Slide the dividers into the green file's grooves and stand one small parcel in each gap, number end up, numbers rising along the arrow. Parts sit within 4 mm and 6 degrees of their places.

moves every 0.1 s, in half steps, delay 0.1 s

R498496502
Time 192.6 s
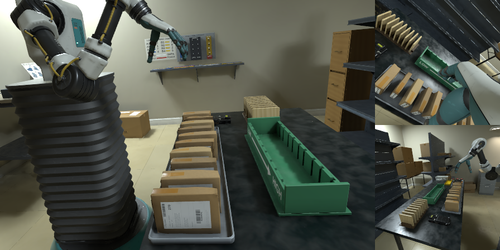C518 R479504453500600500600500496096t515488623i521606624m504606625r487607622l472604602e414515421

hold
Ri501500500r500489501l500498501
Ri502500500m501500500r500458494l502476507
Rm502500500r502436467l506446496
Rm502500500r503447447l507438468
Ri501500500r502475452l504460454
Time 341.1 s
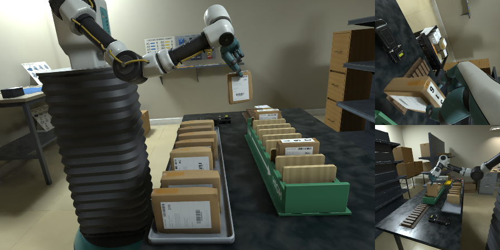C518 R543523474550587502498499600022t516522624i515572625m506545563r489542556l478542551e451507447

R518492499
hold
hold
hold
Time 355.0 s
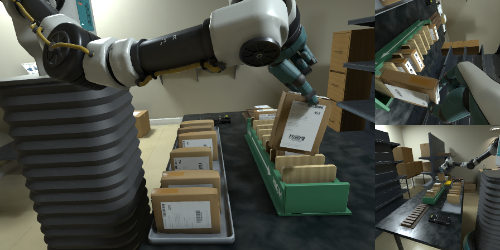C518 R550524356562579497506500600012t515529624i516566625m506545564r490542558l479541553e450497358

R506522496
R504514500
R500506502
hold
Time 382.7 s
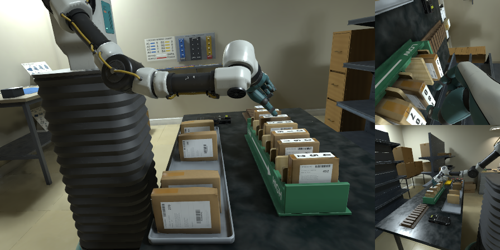C518 R554546424563578496505502600021t515522624i515571625m507544568r490541560l479540554e452511415

R396478499500500486500t500499500m499500504r500498503l500500503
R386486501499500482500r500500502
R384490503499500480500r500500502l501500502
R386494503501500480500m500500501
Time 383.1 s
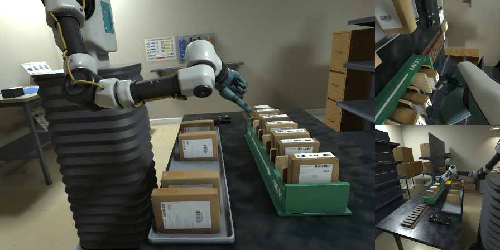C518 R533543423570571495505502600022t515521624i515573625m506543573r490539563l478539558e429518405

R386498501501500480500r500501502
R390500501499502480500
R394504501499502478500
R398508501499500478500
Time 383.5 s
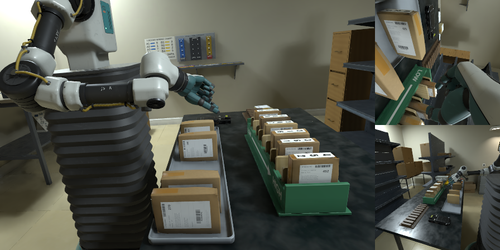C518 R510542423580560495506501600022t515521624i515573625m506543574r490540565l479539559e400511392

R404512499499500480500
R414520498498502484500
R420526498498502486500
R426536498498502486500
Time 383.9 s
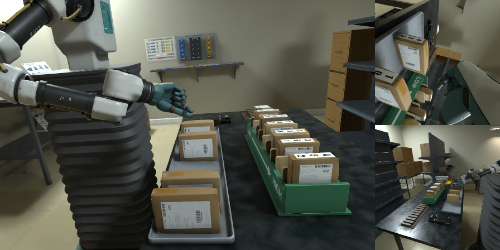C518 R491545423586550495506500600022t515521624i515573625m506543574r490540566l479539559e380497385

R430548498498502488500
R442558498496502488500
R458564499496502490500
R474562501498500494500
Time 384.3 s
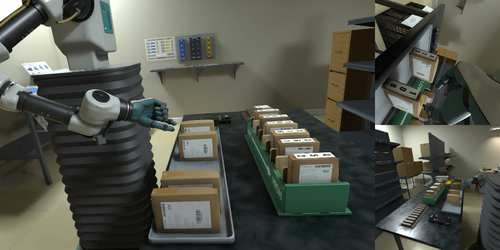C518 R478554422590542494507500600022t515521624i515573625m506543574r490540566l479539559e366497392

R490550502
R500532502
hold
hold
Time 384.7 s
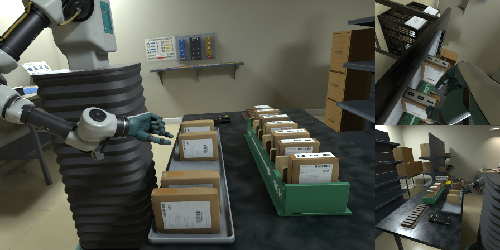C518 R475564422591540493507501600022t515521624i515573625m506543574r490540566l479539559e362505403

hold
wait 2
R504498502
R506500500
hold
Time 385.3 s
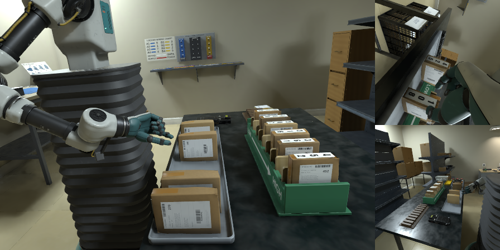C518 R476564422591541494507500600022t515521624i515573625m506543574r490540566l479539559e363505403

hold
hold
R510508500
R520516499502500500500
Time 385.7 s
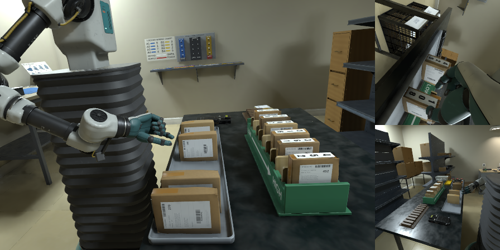C518 R476564422591541494507500600022t515521624i515573625m506543574r490540566l479539559e363506403

R530520499
R536520499
R532516499
R526512501t500504500i500496500
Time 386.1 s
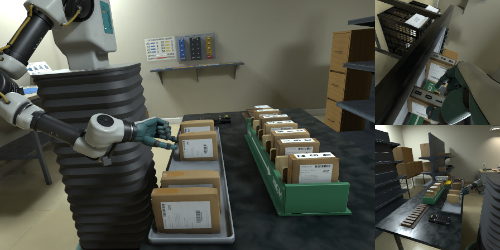C518 R481568421591540494507499600022t515521624i515573625m506543574r490540566l479539559e368512406

R514506500
R508502500t500504500
Rt500504500i500496500
Ri500496500
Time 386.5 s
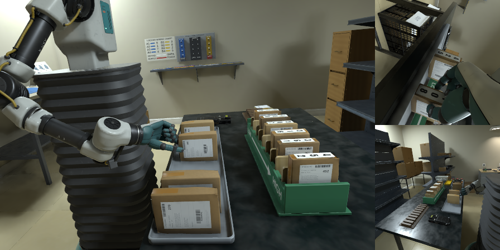C518 R484570421591541494507499600017t515524624i515570625m506543574r490540566l479539559e371515408

Rt500503500
Rt500502500i500498500
Rt500506499i500494499m500500498r500501498l500500498
R504492502t501507498i501493498m500500497r500500497
R510482502t501509498i501491498m500500497l501500497
R520466501500500506500i501491498m500500497r500500497
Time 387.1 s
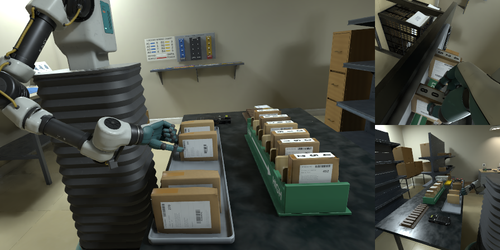C518 R484570421591541494507499600014t515527624i515568625m506543572r490540564l479540558e371515408

R528452499500500514500m500500497r500500497l501501498
R536438499501500520500m500500497l500500498
R542428499503500528500t500509498m500500497r500500497l500500498
R548416503503500532500
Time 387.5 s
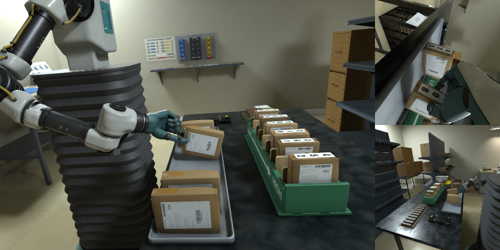C518 R489562421588548494507500600014t516527624i515567625m506543569r490540561l479540555e374510399

R554408510503500532500m500500497r500501497l500501498
R558404518503500526500
R557404526503502518500
R559406534502502514500m500501498r499501499l500501498
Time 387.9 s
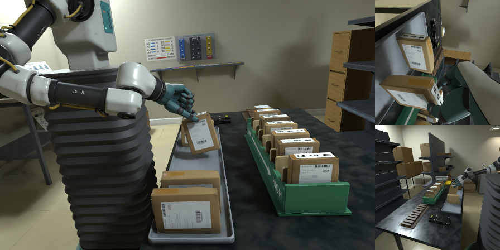C518 R499545422576565495506500600014t515527624i515567625m506543565r490541558l479541553e389499384

R563408538502500514500
R571416542502500514500
R579426546502500514500m500501499r500501499
R585436550502500516500
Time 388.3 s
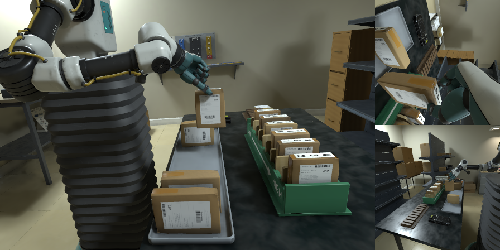C518 R511527429569572495507500600014t515527624i515567625m506544563r490541557l478542551e407505386

R588442555502500516500
R590450557502500516500
R590458557502500516500
R590466557502500514500
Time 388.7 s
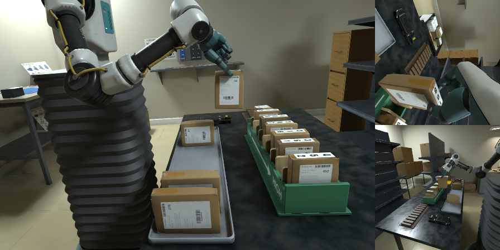C518 R529517439561579496507500600014t515527624i515567625m506545563r490542556l478542551e436515405

R588472557500500512500
R580482554500500510500
R569496546500500508500
R553514536500500506500
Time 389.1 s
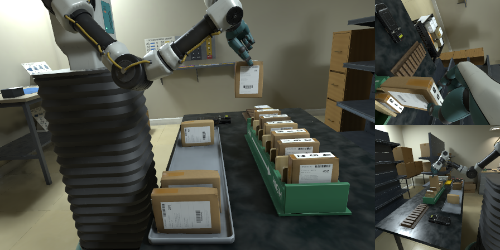C518 R547512451553585496507500600014t515527624i515567625m506545563r490542556l478542551e458510423

R537532523
R526538515500500500500
R514532508
R508518504
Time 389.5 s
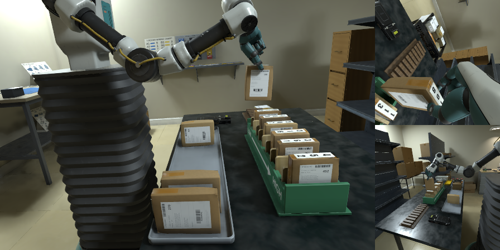C518 R556518456550587496507500600014t515527624i515567625m506545563r490542556l478542551e464507430

R502508502
hold
hold
hold
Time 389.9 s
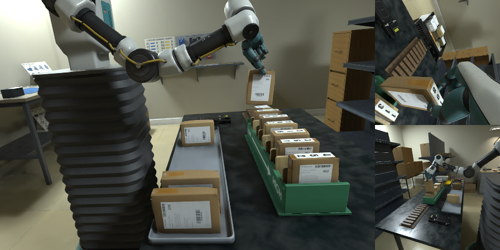C518 R557521456550587496507500600014t515527624i515567625m506545563r490542556l478542551e464507431

hold
hold
R494494502
hold
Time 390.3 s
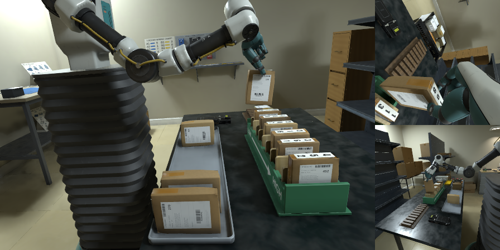C518 R557521456550586496507500600014t515527624i515567625m506545563r490542556l478542551e464508431

hold
hold
R504512502502500500500
R512528502504498500500
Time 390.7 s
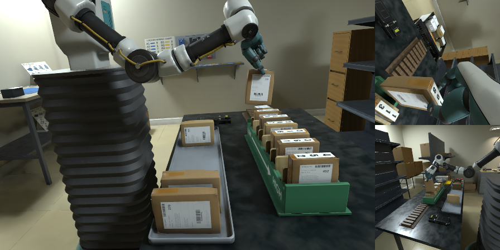C518 R557521456550587496507500600014t515527624i515567625m506545563r490542556l478542551e464508431

R514536502
R514534502
R514536500
R512538500502500500500
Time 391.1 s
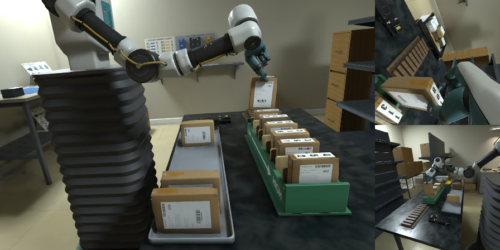C518 R560528456550587499506498600014t515527624i515567625m506545563r490542556l478542551e464508432

R508522502
hold
R498496502
hold
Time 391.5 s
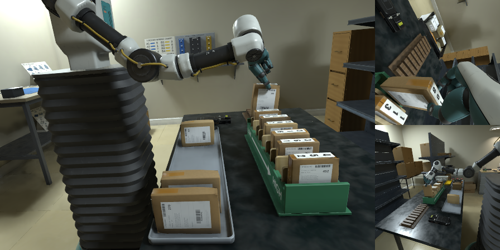C518 R562534456550587500506497600014t515527624i515567625m506545563r490542556l478542551e464507432

hold
R498500498
R500504496498498500500
R504514498
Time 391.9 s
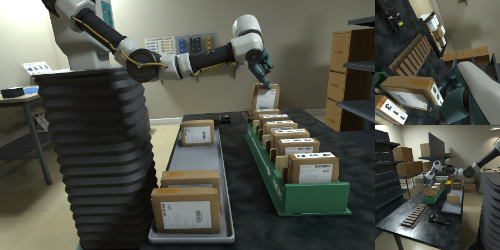C518 R562534456550587499506497600014t515527624i515567625m506545563r490542556l478542551e464507432

R508524500
R510538504
R508544504500500496500
R494550504498500488500
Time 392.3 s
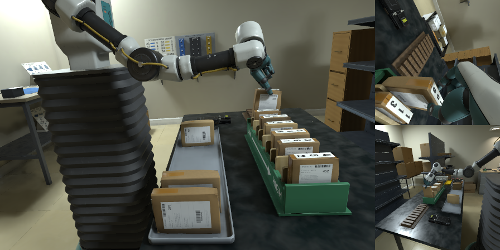C518 R563539456550587499505498600014t515527624i515567625m506545563r490542556l478542551e465507433

R478552503497500480500
R474544503497500480500
R480530503498500484500t499506499i501494499r500501500
R490516504t500502500i500498500r500501500
